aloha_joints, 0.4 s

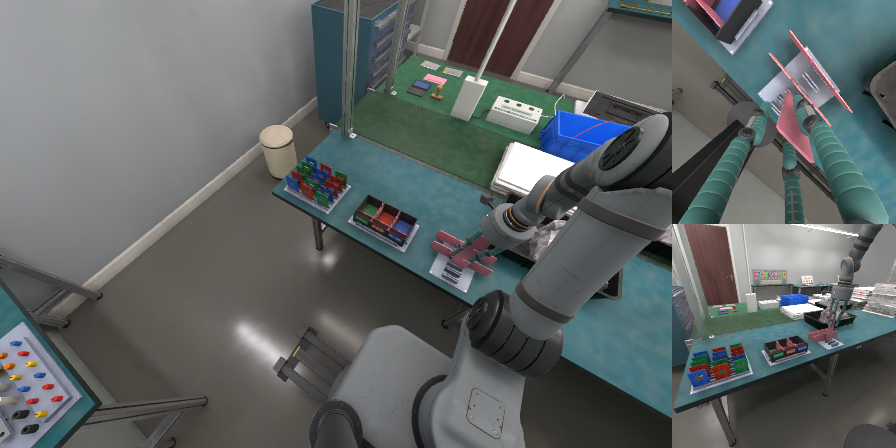R joints -3 1 26 129 12 29 67, 504 63 894, 0 14 -99, 100 0 0, 40. Torso joints 764. Base. Camera -2 207 1584, 45 30 -84, 56 -83 0
[-0.056, 0.017, 0.459, 2.256, 0.211, 0.514, 1.164, 0.31, 0.764, 0.000, 0.000, 0.000]

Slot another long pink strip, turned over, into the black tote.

[-0.332, 0.095, 0.499, 2.178, -0.508, 0.623, 1.948, 0.31, 0.764, 0.000, 0.000, 0.000]
